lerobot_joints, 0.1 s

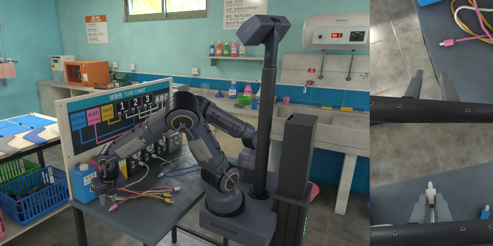R joints -48 73 -87 104 37 50 59, 444 -332 81, -6 -44 -89, -99 13 0, 17. L joints 70 16 41 106 -16 40 -48, 417 427 116, 32 -13 -94, -39 -92 0, 30. Torso joints 515. Base. Camera -293 976 691, 52 -80 -31, -84 -54 -1
{"right_j1.pos": -48.2, "right_j2.pos": 72.8, "right_j3.pos": -87.0, "right_j4.pos": 104.1, "right_j5.pos": 36.9, "right_j6.pos": 50.5, "right_j7.pos": 59.0, "right_grip.pos": 15, "left_j1.pos": 70.4, "left_j2.pos": 16.2, "left_j3.pos": 41.2, "left_j4.pos": 105.7, "left_j5.pos": -15.6, "left_j6.pos": 40.4, "left_j7.pos": -48.4, "left_grip.pos": 27, "t1.pos": 515.3, "forward.pos": 0.0, "left.pos": 0.0, "turn_left.pos": 0.0}

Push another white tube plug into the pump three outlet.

{"right_j1.pos": -52.5, "right_j2.pos": 69.6, "right_j3.pos": -86.5, "right_j4.pos": 105.2, "right_j5.pos": 35.4, "right_j6.pos": 46.8, "right_j7.pos": 50.0, "right_grip.pos": 0, "left_j1.pos": 70.3, "left_j2.pos": 16.2, "left_j3.pos": 41.2, "left_j4.pos": 105.7, "left_j5.pos": -15.7, "left_j6.pos": 40.4, "left_j7.pos": -48.4, "left_grip.pos": 27, "t1.pos": 515.8, "forward.pos": 0.0, "left.pos": 0.0, "turn_left.pos": 0.0}
